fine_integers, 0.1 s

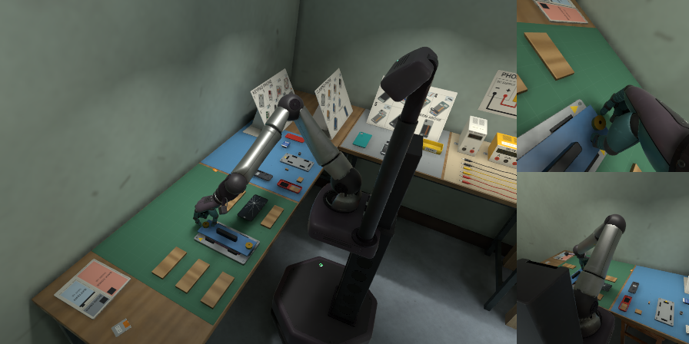R 515 290 48, 0 0 -100, 95 31 0, 22, tips 14 21 124, 15 72 125, 7 43 74, -10 41 67, -21 39 60. Base. Camera 15 1042 1012, 29 -73 -62, -91 -40 5
51476,28956,4847,18442,25409,-49,2205,1449,2058,12397,1536,7218,12519,669,4308,7392,-986,4071,6652,-2107,3945,5985,0,0,0

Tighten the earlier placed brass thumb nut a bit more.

51464,28939,4801,18478,25403,-70,2061,1506,2262,12398,1535,7010,12520,668,4313,7407,-990,4070,6588,-2170,3953,5938,-9,10,0
